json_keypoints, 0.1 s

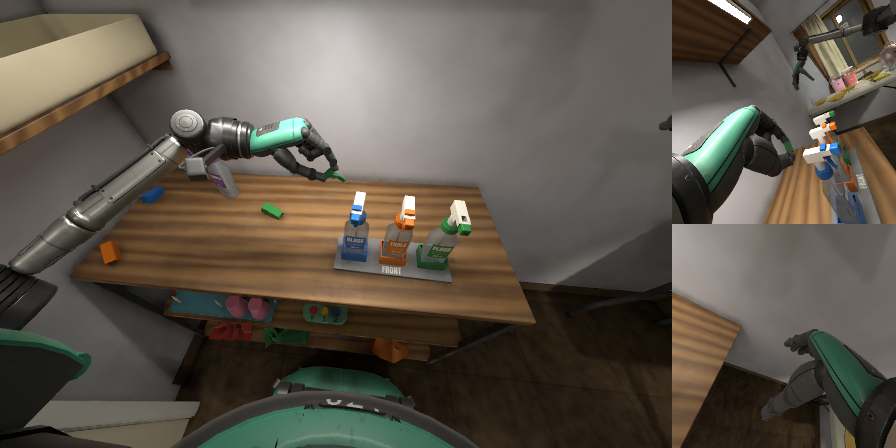R 489 -498 351, 0 0 -100, 98 -17 0, 96, tips 15 -12 123, 21 106 124, 4 106 125, -13 107 122, -28 104 102. L 460 66 281, 5 -68 -73, -22 71 -67, 6, tips 15 -32 124, 16 -61 125, 7 -45 63, -10 -43 56, -22 -42 51. Base. Camera 127 9 545, 62 8 -78, 11 -99 -1
{"right": {"points": [489.5, -497.7, 471.3, 432.1, -487.8, 351.4, 546.4, -507.8, 351.2], "thumb": [15.0, -12.0, 123.1], "index": [21.1, 105.6, 124.2], "middle": [4.0, 106.3, 125.3], "ring": [-12.5, 106.7, 121.6], "little": [-28.1, 104.4, 102.2]}, "left": {"points": [453.8, 147.0, 368.5, 457.0, 74.7, 271.9, 462.8, 56.4, 289.2], "thumb": [15.4, -32.2, 124.1], "index": [15.7, -61.1, 125.1], "middle": [6.8, -45.1, 63.3], "ring": [-9.8, -43.0, 56.0], "little": [-21.9, -41.5, 51.1]}, "base": [0.0, 0.0, 0.000]}

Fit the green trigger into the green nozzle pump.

{"right": {"points": [489.8, -498.1, 471.1, 432.4, -488.0, 351.2, 546.6, -508.0, 351.0], "thumb": [14.9, -12.0, 123.1]}, "left": {"points": [464.1, 74.9, 386.9, 449.7, 5.0, 289.9, 454.2, -10.1, 302.2], "thumb": [16.4, -44.3, 120.4], "index": [17.1, -49.8, 121.3], "middle": [6.8, -45.3, 63.8], "ring": [-9.9, -43.1, 55.7], "little": [-21.6, -41.4, 51.7]}, "base": [0.0, -0.2, 0.000]}
